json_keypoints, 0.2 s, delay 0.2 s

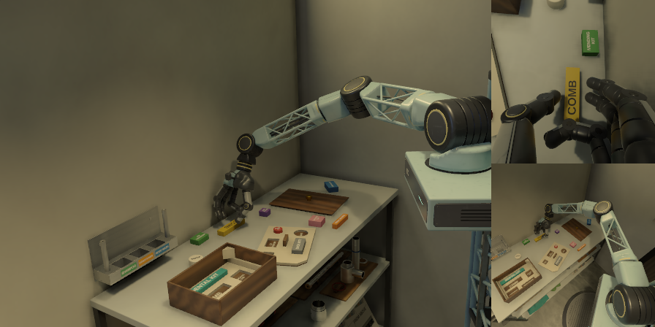R 755 -432 54, 26 42 -87, 88 -47 3, 44, tips 0 -35 176, 30 32 178, 0 32 178, -30 -25 119. Camera 395 1313 838, 16 -94 -31, -99 -14 -6
{"arm": {"points": [723.9, -482.2, 158.2, 726.8, -416.5, 52.9, 782.9, -446.7, 54.9], "thumb": [0.0, -34.6, 176.0], "index": [30.3, 32.1, 178.3], "middle": [0.0, 32.5, 178.4], "ring": [-30.3, -25.2, 119.0]}}

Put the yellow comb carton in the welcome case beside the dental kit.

{"arm": {"points": [724.4, -481.5, 142.1, 727.3, -416.2, 36.4, 784.0, -446.0, 39.0], "thumb": [0.0, -34.4, 175.9], "index": [30.3, 32.4, 178.4], "middle": [0.0, 32.3, 178.4], "ring": [-30.3, -25.3, 119.8]}}
